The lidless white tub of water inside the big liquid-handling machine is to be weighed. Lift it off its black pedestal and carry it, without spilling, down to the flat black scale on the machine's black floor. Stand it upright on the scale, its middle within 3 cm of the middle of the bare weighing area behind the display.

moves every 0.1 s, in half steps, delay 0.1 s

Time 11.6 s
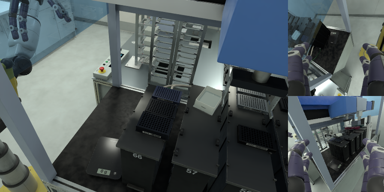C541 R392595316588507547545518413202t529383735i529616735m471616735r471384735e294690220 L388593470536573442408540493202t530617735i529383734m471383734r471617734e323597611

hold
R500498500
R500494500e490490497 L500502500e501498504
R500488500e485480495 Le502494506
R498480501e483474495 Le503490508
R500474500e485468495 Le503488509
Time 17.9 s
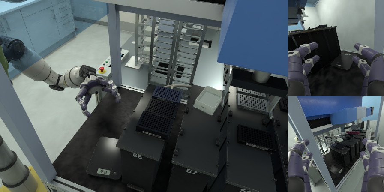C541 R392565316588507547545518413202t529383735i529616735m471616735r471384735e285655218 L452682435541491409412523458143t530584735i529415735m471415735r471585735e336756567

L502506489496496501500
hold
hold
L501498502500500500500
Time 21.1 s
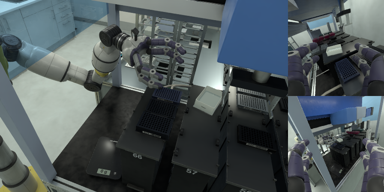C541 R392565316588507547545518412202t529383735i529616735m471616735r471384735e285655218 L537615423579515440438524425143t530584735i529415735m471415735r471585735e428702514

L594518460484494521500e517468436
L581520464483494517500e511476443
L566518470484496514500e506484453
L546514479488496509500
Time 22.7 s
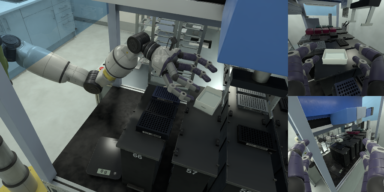C541 R392565316588507547545518413202t529383735i529616735m471616735r471384735e285656218 L566624408577521440438500421143t530584735i529415735m471415735r471585735e431693497

L534524475e498500477
L527520482
L519516489
L512510491
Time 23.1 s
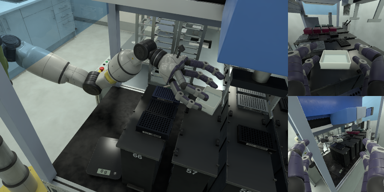C541 R392565316588507547545518413202t529383735i529616735m471616735r471384735e285656218 L573629403577521440439500421143t530584735i529415735m471415735r471585735e432692494

L505506496
L501502497
hold
hold
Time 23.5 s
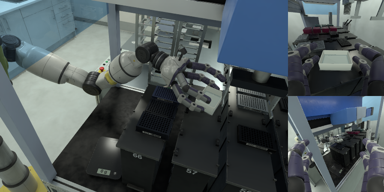C541 R392565316588507547545518413202t529383735i529616735m471616735r471384735e285656218 L574630403578520440439500421143t530584735i529415735m471415735r471585735e431692494

Lt500488500i500507500m500507500r500493500
Lt500483500i500512500m500512500r500488500
Lt500487500i500512500m500512500r500488500
Lt500496500i500512500m500512500r500488500
Li500511500m500499500r500489500
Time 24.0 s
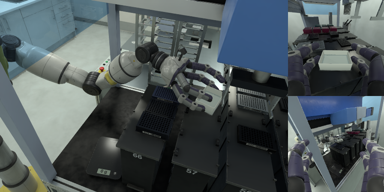C541 R392565316588507547545518413202t529383735i529616735m471616735r471384735e285656218 L574630403578520440439500421116t529569735i529427734m471426734r471574734e431692494

Lt500499500i500505500m500498500r500501500
Lt500497500i500504500r500501500
Lt500496500
Lt500500499i500501500r500499500
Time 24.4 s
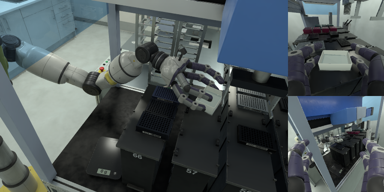C541 R392565316588507547545518413202t529383735i529616735m471616735r471384735e285656218 L574630403578520440439500421107t529567735i529435734m471424734r471573735e431692494

Lt500493499i500511499m500513500r500487499
Lt500483498i500527496m500529498r500471497
Lt500472496i500540491m500544494r500457493
Lt500481497i500527494m500540495r500461494
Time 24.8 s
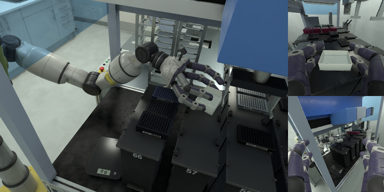C541 R392565316588507547545518413202t529383735i529616735m471616735r471384735e285656218 L574630403578520440439500421075t529554733i529454732m471426734r471570734e431692494

L500496500t500515502i500475504m500512500r500493500
L500492500m500513500r500492501
L500486500m500516500r500490501
L500482500m500517500r500488500
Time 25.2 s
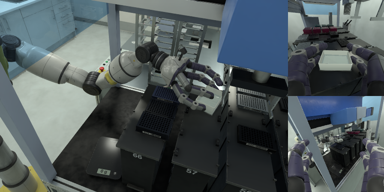C541 R392565316588507547545518413202t529383735i529616735m471616735r471384735e285656218 L574629403578520440439500421095t529562734i529441734m471427735r471572735e432691493

L500478500m500518499r500485499
L500476500m500519499r500483499
L498476501m500520499r500481499
L498480501m500522498r500479498e502490493
